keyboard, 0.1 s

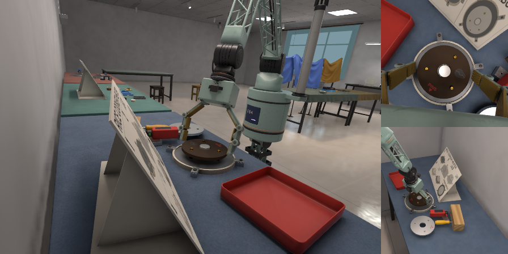R 75 293 691, -18 94 -29, -86 0 52, 176. Camera 336, 2 30 95, 100 -8 0

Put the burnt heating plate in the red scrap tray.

> f1
